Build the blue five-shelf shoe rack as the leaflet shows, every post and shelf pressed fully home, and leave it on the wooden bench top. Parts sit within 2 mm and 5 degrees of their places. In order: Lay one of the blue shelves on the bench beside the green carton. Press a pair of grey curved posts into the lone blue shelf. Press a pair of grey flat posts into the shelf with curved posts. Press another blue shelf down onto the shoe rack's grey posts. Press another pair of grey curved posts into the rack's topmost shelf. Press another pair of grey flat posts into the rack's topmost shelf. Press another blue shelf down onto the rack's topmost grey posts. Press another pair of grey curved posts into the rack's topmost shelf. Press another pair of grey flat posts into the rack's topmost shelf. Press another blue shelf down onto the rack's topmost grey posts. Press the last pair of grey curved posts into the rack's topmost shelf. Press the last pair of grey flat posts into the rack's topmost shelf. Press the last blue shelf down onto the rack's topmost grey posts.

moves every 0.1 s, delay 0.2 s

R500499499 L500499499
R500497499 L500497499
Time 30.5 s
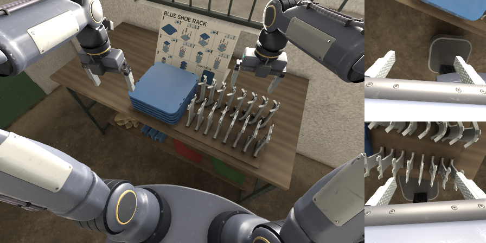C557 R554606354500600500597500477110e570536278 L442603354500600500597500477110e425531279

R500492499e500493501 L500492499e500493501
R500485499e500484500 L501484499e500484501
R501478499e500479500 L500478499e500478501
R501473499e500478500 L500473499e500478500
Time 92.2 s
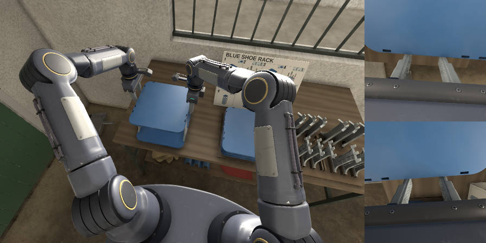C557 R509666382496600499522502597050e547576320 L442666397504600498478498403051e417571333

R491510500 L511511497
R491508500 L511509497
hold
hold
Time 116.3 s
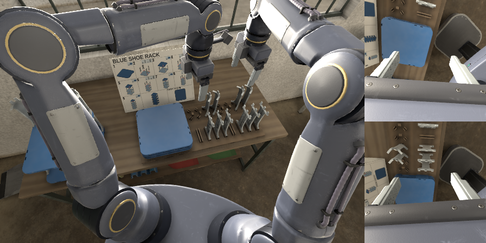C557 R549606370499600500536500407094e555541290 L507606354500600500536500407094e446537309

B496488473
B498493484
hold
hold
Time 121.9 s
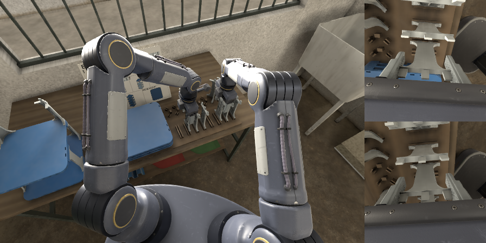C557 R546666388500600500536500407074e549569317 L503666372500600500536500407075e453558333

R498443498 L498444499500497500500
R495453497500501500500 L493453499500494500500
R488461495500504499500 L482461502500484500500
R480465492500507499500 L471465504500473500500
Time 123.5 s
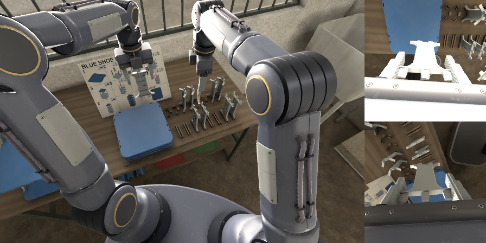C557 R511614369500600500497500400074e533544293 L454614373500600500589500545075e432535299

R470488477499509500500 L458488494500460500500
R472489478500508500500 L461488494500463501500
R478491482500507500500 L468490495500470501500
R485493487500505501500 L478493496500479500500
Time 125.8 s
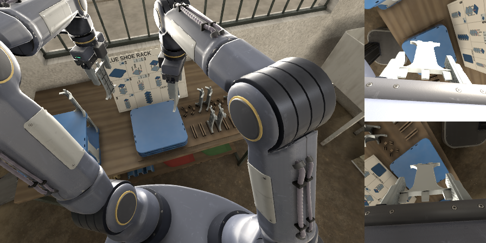C557 R491607355500600500477500403074e521541285 L427607370500600500523500597075e425533291

B483548575
B483548575
B483546573
B484542567
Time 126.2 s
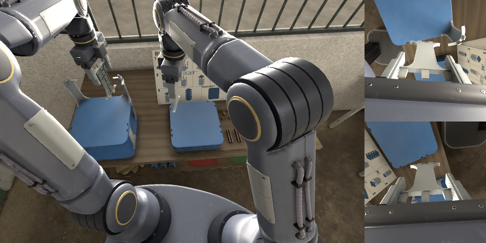C557 R492607356500600500477500403074e521541285 L427607370500600500523500597075e425533291

B488536557
B490531548
B493523535
R502499499 B496514521
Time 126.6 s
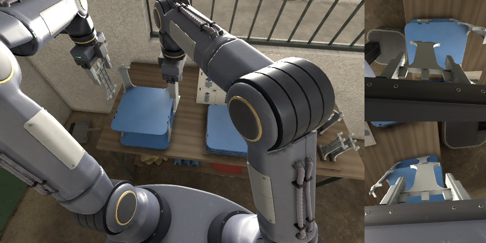C557 R492607356501600500477500403074e526541285 L428607371500600500523500597075e430533293

hold
hold
hold
hold
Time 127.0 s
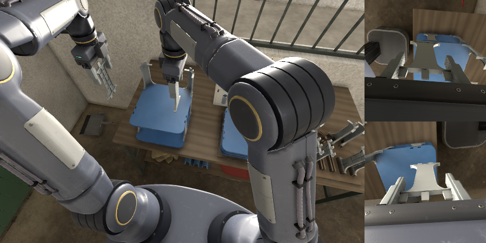C557 R492607356500600500477500403074e526541285 L428607371500600500523500597075e430534293

L498500498501499500500
hold
hold
hold
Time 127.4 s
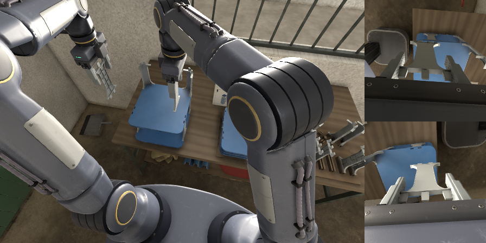C557 R492607356500600500477500403074e525541285 L428607371500600500523500597075e429533293

hold
hold
R503508502 L502508501
R505519505 L505519504
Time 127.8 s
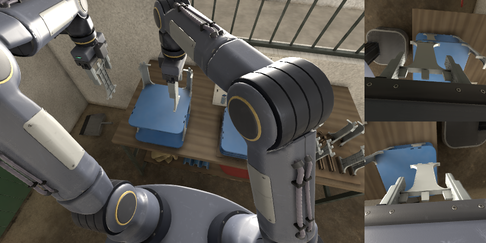C557 R492607356500600500477500403074e525541285 L428607370500600500523500597075e429533293

R510531510500499501500 L509531509
R514539513 L513538512
R518541513 L517540513500500500500
R517538511 L517537512
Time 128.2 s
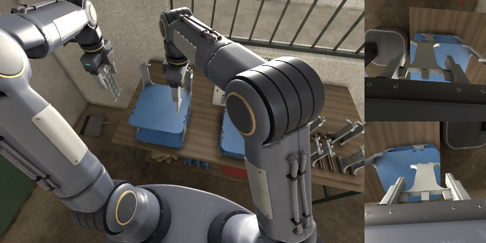C557 R496622361499600499478499402074e525544290 L432621375500600500523500597075e430536300

R515529508 L515530508
R510520505 L510520505
R506510502 L506509502
hold
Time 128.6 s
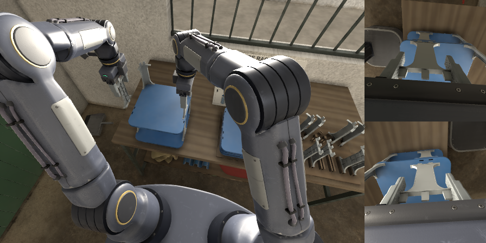C557 R501633364499600500478499402074e526547294 L437632378500600500523500597075e433539308

hold
hold
R498501496 L505502494500499500500
R495504493500499500500 L508504490
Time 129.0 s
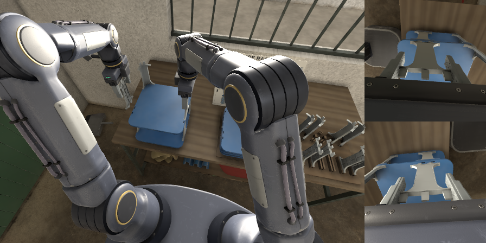C557 R502634365499600500478500402074e526548295 L437633379500600500523500597075e433539308

R496507493 L507506491
R498508496 L504507495
R500506498 L502506497
hold
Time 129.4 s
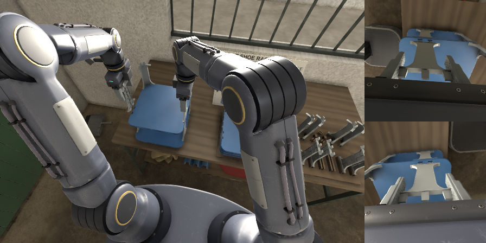C557 R500637363500600500479500402074e525548295 L440636376500600500522500598075e434539308

R501499499
hold
R501500499 L501500499
R501505499 L501504500500499500500
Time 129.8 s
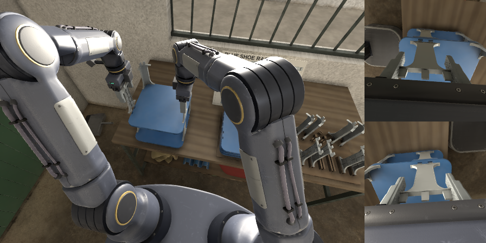C557 R500637363500600500479500402074e525548295 L439637376500600500522500598075e434539308

R501509499 L501509500
R500509499 L500509499
R501507499 L501507498
R501504499 L501503499
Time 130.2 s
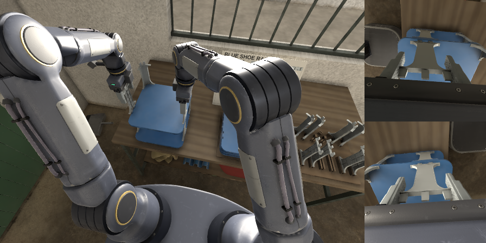C557 R500640363500600500479499402074e525549296 L439640376500600500521500598075e434540309

hold
hold
hold
R501503498 L500503498
R501507499 L501507498
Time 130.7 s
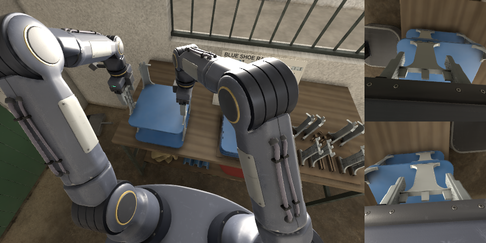C557 R500642363499600500479500402074e524549296 L440641376500600500521500598075e434540310

R501509499 L501509499
R501508499 L501508499
R501505498 L500506499
hold
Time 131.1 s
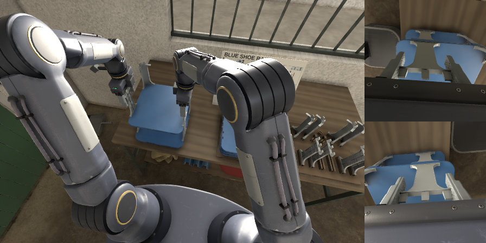C557 R500644363499600500479500402074e524550297 L440644376500600500521500598075e434541312

hold
hold
R501504499500500499520 L501503499500500500520
hold
hold
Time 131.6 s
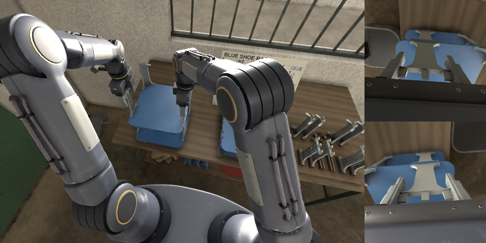C557 R500644364500600500479500402074e524551298 L439645377501600500522500598075e434541312

hold
L501501499
hold
hold
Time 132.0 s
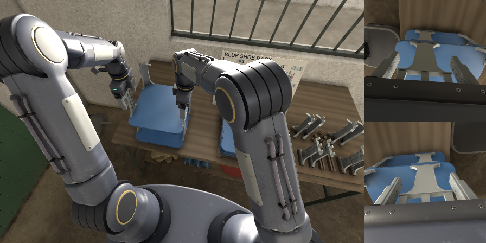C557 R500646363500600500479500402094e524551297 L440646376501600500521500598095e434541312

hold
R501492499 L501492499
R501479499 L501479499
R500466498 L500465498
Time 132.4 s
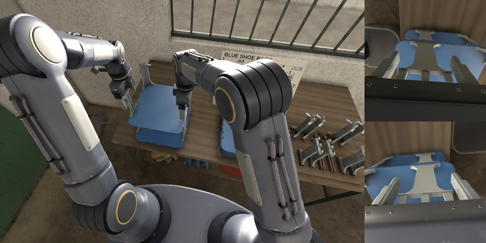C557 R500645363500600500479500402094e524550297 L440644376501600500521500598095e434541311

R500458498 L500456498
R503460498500499500460 L503460499500501500460
R509472498500496500460 L508472498500504501460
R520481497500490500460 L519481497499510501460
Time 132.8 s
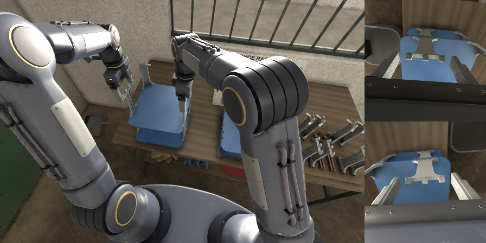C557 R500629363500600500479500402094e526546293 L440628376501600500522499598095e433537305

R535486495500482500500 L533485495500518500500
R550488492499475500500 L547488493500525500460
R560489491499469499467 L556489492500532501500
R563492492500465499500 L558492493500535501500
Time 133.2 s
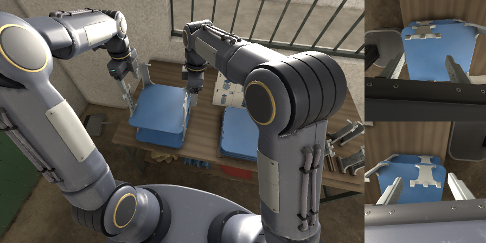C557 R514622361500600500504500400069e537540289 L453622374500600500545500589062e436536303

R566494493500462499500 L561494494501538500500
R564497493500462500500 L559497495501538500500
R562499494500461500500 L558499495500538500500
R561502495501460499500 L556502495500539500500
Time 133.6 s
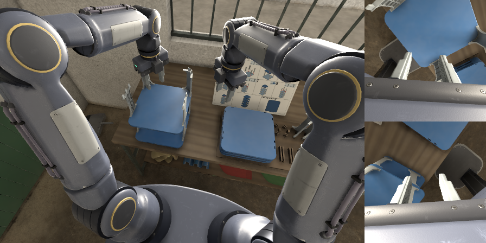C557 R544620358501600500561500421050e554536285 L481619372499600501589500546050e442536306

R558505496501461499500 L553505497501538500500
R556508496501461499500 L551508498501539500500
R555512497500460499500 L551512499501540500500e521515523
R551516499500460500500 L548516499501539499500
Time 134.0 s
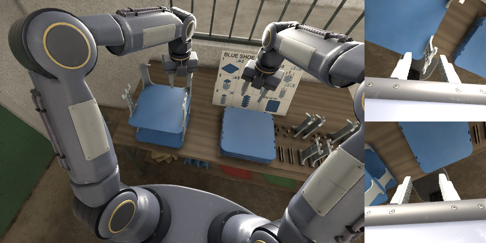C557 R566622357501600502592500460050e568537281 L500621371499600502600501497050e451540314

R549520500501460500500 L544520501501538499500
R546524501501460500500 L542524501501539499500
R544529501501460500500 L540529502501539499500
R541535502501461500500 L537535504501539499500
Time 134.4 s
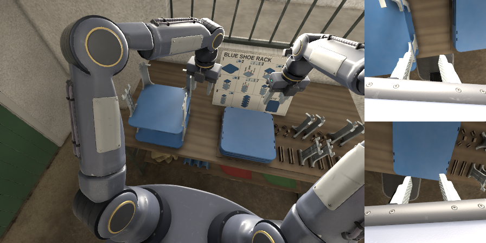C557 R587631357499600503598500518050e579541283 L520630371501600503582500443050e460548323

R539540503501461500500 L535541504500539499500
R536546505501460500500 L532547505500539499500
R532551505501461500500 L528551506501538499500
R529555505501463500500 L524555506501537499500
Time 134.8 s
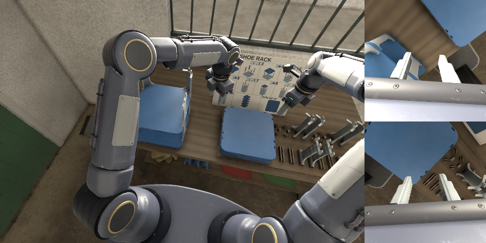C557 R604648358497600502573501568050e591552289 L535647373503600501538500407050e471562333

R524555506501466500500 L520555506501534499500
R518549505501472500500 L515549506500527499500
R511536503501480500500 L509536504500519499500
R505521501501488500500 L504522502501512499500
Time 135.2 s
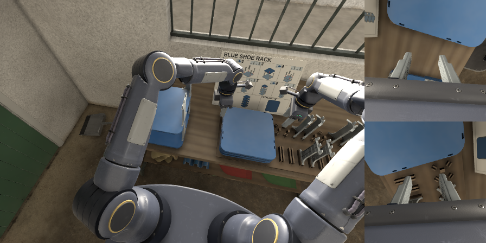C557 R615671361495600501532501595050e601569296 L545670376504600499489500401050e480580340

R502508500 L501509501501505499500
hold
hold
hold
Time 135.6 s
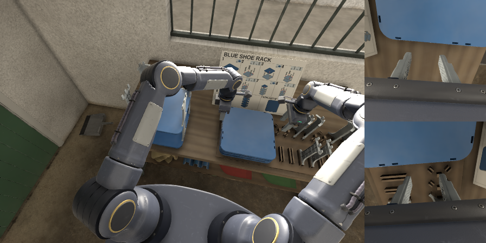C557 R617677361495600501521500598050e603574298 L546677377505600499479500402050e481585341

hold
R498498500
R497498500 L497499499
hold
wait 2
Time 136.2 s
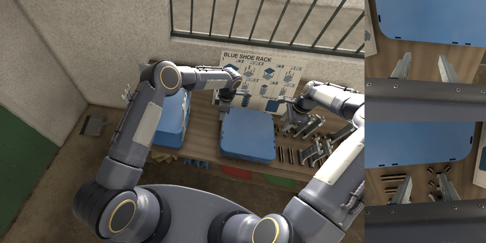C557 R616677361495600501521500598050e603574298 L546677377505600499479500402050e481584341

hold
Le506497496
Le512492492
Le515489489
Le516490489
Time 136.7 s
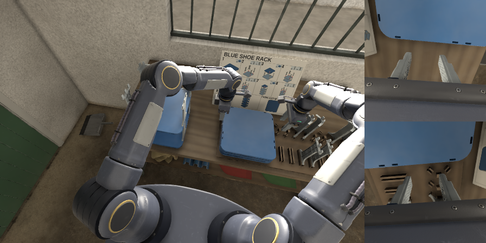C557 R616677361495600501521500598050e603573298 L546676377505600499479500402050e483582339

Le516492489
Le516493488
Le515495489
hold
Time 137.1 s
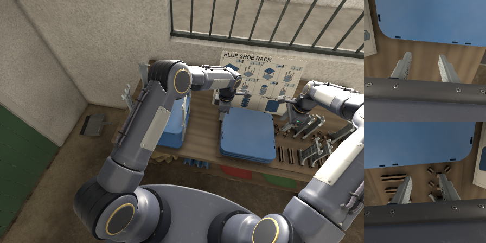C557 R616677361495600501521500598050e603573298 L546677377505600499479500402050e490578334

L498499500
hold
hold
hold
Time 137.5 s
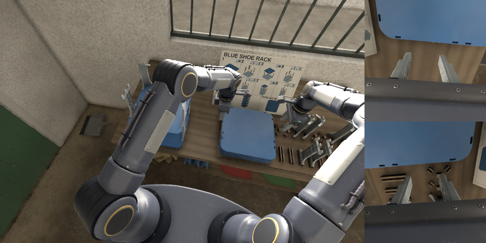C557 R616677361495600501521500598050e603573298 L546676377505600499479500402050e492577333

R498511499 L500511498
R498523499 L501524498
R498532499 L501533498
R498532499 L500533499
R497525499 L501525498
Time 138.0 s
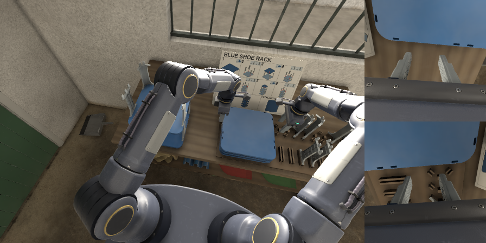C557 R616685361494600501521500598050e603579300 L546685376505600499479500402050e494583334

R495514499 L502515498
R492505500 L505505498
R491501501 L507501498500501500500
R493499501
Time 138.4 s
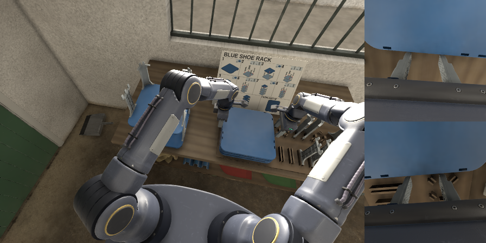C557 R614693361495600501522500598050e603583302 L547693376505600499479500402050e496588335

L505499497
hold
hold
R492489501 L504489497
